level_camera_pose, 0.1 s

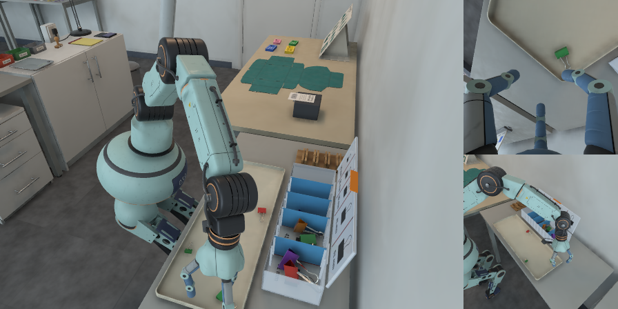R -39 631 368, -14 97 -19, 98 11 -16, 78, tips 0 -47 147, 40 23 146, -41 23 147. Base. Camera 714, 0 59 81, 100 0 0
R490658342486597481598511484078t500500500i500500500m500500500 B500500500

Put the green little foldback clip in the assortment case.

R490666342486597481598511484078
